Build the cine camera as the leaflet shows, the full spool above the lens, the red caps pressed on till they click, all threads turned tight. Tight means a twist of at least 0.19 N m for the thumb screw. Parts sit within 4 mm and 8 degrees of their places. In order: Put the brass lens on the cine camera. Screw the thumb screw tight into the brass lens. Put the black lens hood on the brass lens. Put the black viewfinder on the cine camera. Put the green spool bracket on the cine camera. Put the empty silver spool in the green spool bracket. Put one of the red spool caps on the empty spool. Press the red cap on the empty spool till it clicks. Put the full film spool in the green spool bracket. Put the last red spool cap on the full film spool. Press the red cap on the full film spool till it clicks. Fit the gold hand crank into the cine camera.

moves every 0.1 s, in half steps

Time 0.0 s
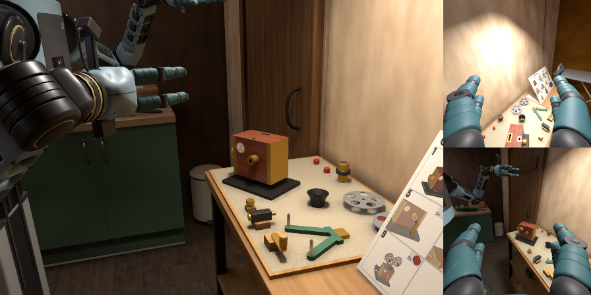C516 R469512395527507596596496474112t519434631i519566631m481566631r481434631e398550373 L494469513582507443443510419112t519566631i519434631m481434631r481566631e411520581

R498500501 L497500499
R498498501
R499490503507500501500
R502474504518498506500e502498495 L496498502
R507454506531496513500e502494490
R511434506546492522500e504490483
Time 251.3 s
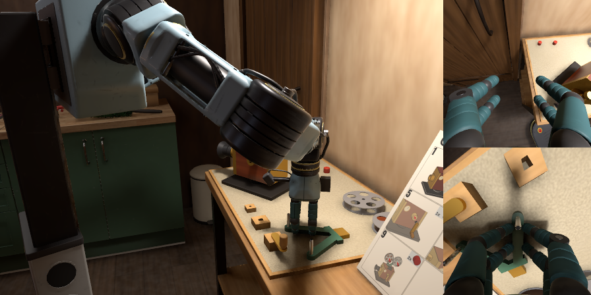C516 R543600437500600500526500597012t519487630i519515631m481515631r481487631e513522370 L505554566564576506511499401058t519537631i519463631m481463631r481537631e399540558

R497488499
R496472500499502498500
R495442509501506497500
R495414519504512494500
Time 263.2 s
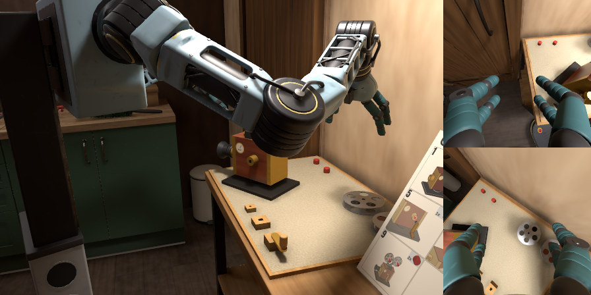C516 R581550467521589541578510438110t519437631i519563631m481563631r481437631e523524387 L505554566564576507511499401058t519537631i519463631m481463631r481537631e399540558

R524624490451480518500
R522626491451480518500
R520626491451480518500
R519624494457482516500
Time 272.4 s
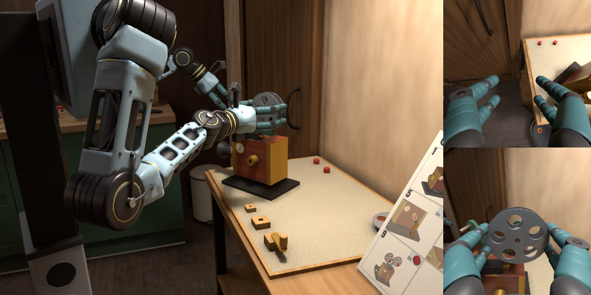C516 R528544489571500571571500429086t519450631i519552632m481552632r481449632e453551382 L505554566564576506511499401058t519537631i519463631m481463631r481537631e399540558

R506496504
R507496506
R507498506
R509498507
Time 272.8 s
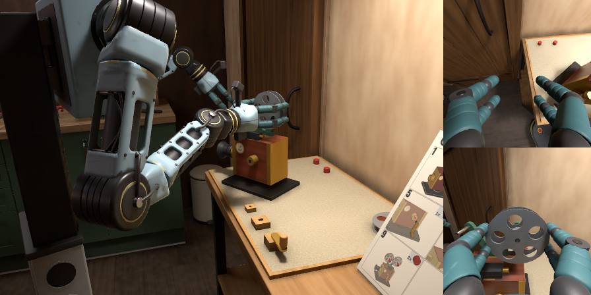C516 R529544490571500571571500429086t519450631i519552632m481552632r481449632e456552383 L505554566564576506511499401058t519537631i519463631m481463631r481537631e399540558

R509500507
R510500509498500501500
R508498509
R508498509
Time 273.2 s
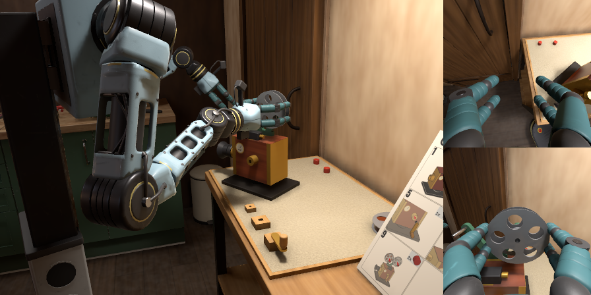C516 R531544492571501571571500429086t519450631i519552632m481552632r481449632e459553385 L505554566564576506511499401058t519537631i519463631m481463631r481537631e399540558

R510498509499500503500
R510498509
R509498507499500503500
R509498507
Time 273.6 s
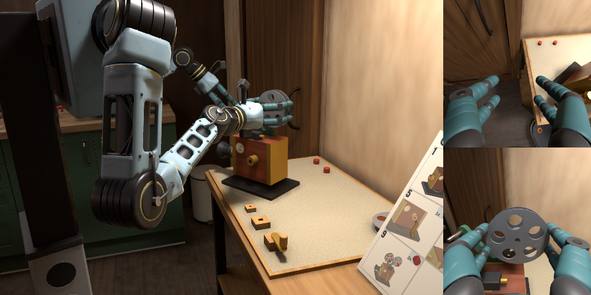C516 R533544494571502571571500429086t519450631i519552632m481552632r481449632e462554386 L505554566564576506511499401058t519537631i519463631m481463631r481537631e399540558

R508498508496500502500
R508498509
R508498509
R510498509499500503500
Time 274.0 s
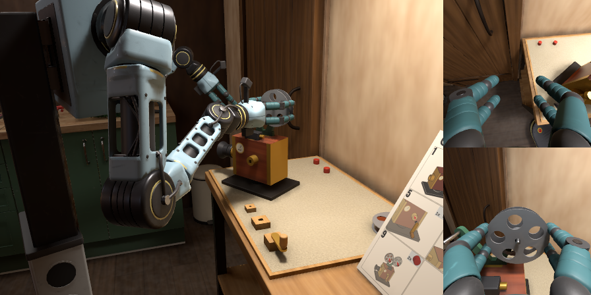C516 R534544495571504571571500429086t519450631i519552632m481552632r481449632e465555387 L505554566564576506511499401058t519537631i519463631m481463631r481537631e399540558

R510498509
R508498508499498503500
R507498506
hold
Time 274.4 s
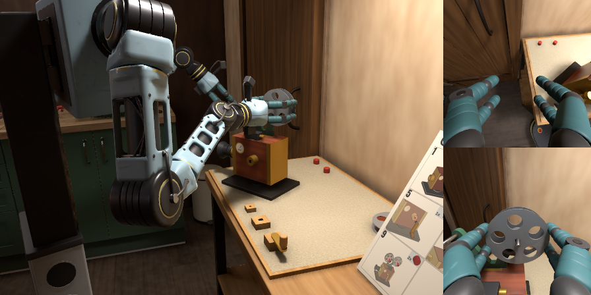C516 R536544497570505571571500430086t519450631i519552632m481552632r481449632e468555388 L505554566564576506511499401058t519537631i519463631m481463631r481537631e399540558

R499500498501500497500
hold
R495500493505502496500
R495500493505502496500
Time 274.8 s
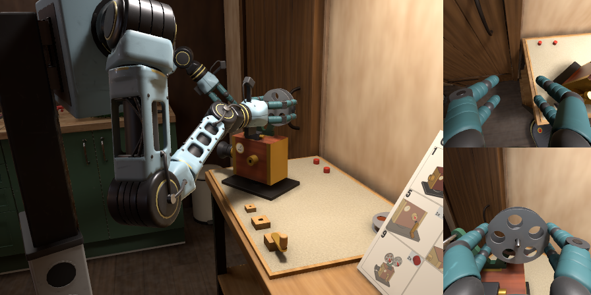C516 R536544497571503571571500429086t519450631i519552632m481552632r481449632e467555389 L505554566564576506511499401058t519537631i519463631m481463631r481537631e399540558

R495502493505502496500
R495500493503500497500
hold
hold
